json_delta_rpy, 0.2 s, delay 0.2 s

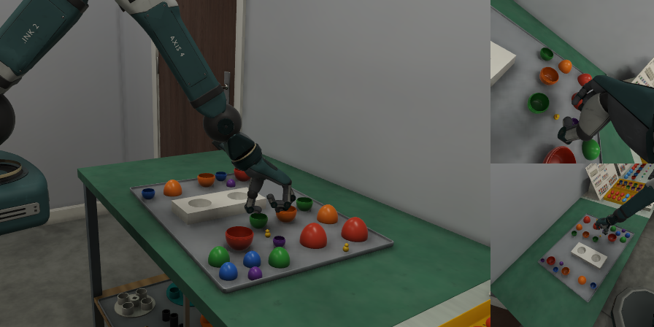R 544 -244 60, 0 0 -100, 88 -48 -1, 19, tips 17 21 107, 17 66 108, 6 44 75. Base. Camera -111 -878 440, 65 71 -28, 75 -67 3

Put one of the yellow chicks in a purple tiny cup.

{"arm": {"grip": 0.13, "thumb": {"thumb_x": -1.2, "thumb_y": -5.9, "thumb_z": -0.8}}}
